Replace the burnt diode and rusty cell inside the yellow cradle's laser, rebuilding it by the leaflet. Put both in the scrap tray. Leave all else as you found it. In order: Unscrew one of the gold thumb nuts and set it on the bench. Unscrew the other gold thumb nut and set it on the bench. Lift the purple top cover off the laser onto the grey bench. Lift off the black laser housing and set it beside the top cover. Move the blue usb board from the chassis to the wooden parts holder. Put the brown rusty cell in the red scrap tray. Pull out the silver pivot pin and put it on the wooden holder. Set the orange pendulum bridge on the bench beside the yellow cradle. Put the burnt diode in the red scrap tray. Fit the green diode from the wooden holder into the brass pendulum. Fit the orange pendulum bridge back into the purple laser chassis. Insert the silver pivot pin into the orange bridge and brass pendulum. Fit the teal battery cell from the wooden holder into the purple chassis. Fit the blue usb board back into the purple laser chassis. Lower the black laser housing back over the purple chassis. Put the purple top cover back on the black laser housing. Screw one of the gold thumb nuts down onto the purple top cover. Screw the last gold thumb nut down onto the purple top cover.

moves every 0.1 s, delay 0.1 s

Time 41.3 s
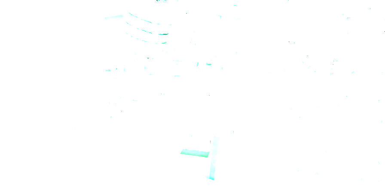C521 R576561526500600500578500562128e648505546 L512574449500600501560500420020e499516375

L500500499499442500500e500497500
L500500499499441500500
L500500499499442499500
L500500499499442499500e501496499
L500500499500441499500
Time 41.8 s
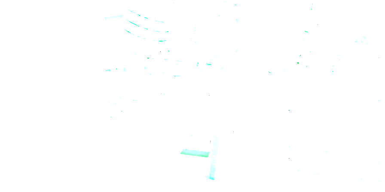C521 R576561526500600500578500563128e648505545 L512574449500600500598500519020e499515375

L500500499500441499500
L500500499500442499500e501497499
L500500499500442499500
L501500499500442499500
L501500499500442499500e502495499
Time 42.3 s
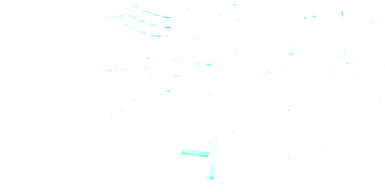C521 R576561526500600500578500563128e648505545 L512574449500600500526500597020e500514375

L500500499500441499500
L500500500500441500500
L500500500500446500510
L500500500500467500508
L500500500500488500500
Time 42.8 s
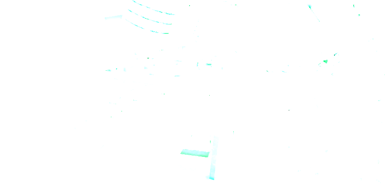C521 R576561526500600500578500563128e648505546 L512574449500600500430500571020e500512374

hold
hold
hold
L500500500500505500500
L500500500500525500500e501498500
L500500500500547500500
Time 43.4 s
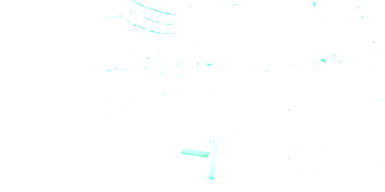C521 R576561526500600500578500562128e648505546 L512574449500600500428500570028e500512374

L500499500500556500500
L500500500500558500500
L500500500500559500500e499502500
L500500500500558500500
L500500500500558500500
